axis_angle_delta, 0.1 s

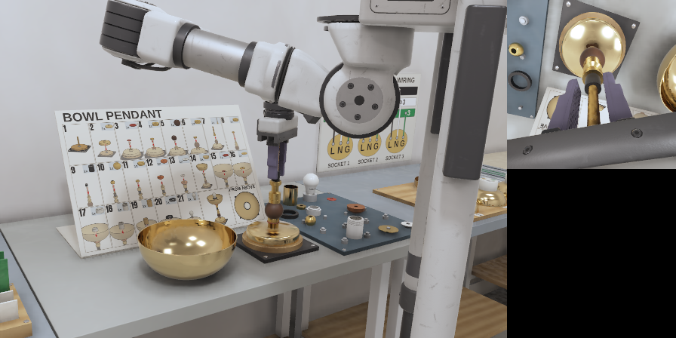R 427 -312 161, 0 0 -100, 16 99 0, 28. Base. Camera 179 738 425, 27 -93 -23, -96 -28 4

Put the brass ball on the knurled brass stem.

position: 0.0 0.0 1.4
